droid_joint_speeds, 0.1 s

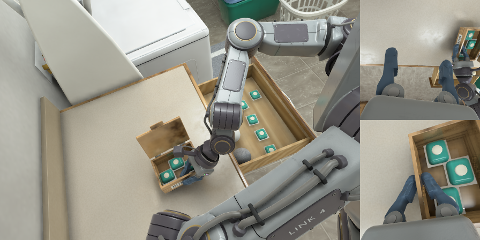R joints 98 -2 73 94 45 30 144, 415 122 972, 55 45 -70, 60 -80 -3, 5. L joints 165 -13 -39 112 -42 -53 -155, 347 307 1158, 10 -4 -99, 41 -91 7, 72. Torso joints 596. Base. Camera 250 331 1675, 28 -48 -83, -95 -24 -18

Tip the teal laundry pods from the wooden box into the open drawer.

[0.00, 0.00, 0.00, 0.00, 0.00, 0.00, 0.00, 1.00, 0.00, 0.00, 0.00, 0.00, 0.00, 0.00, 0.00, 0.00, 0.000, 0.000, 0.000, 0.00]
